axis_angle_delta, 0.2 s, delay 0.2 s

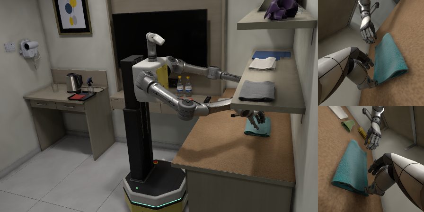R 806 -82 73, 39 18 -90, 23 93 29, 44, tips 14 21 134, 25 81 136, 7 81 135, -11 81 132. L 805 162 72, 39 -18 -90, -23 93 -29, 44, tips 14 -21 134, 25 -81 136, 6 -81 135, -12 -82 131. Base. Camera 872 -1828 887, -37 86 -36, 93 37 -7

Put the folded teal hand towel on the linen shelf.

right position: 4.2 0.0 -1.2; rotation: -0.13 0.98 0.17 3.4; gripper: 4.4; thumb: 0.0 0.0 0.0; index: 0.0 0.0 0.0; middle: 0.0 0.0 0.0; ring: 0.0 0.0 0.0
left position: 4.3 -0.1 -1.2; rotation: 0.16 0.98 -0.14 3.6; thumb: 0.0 0.0 0.0; middle: 0.0 0.0 0.1
base: 0.0 0.0 0.0
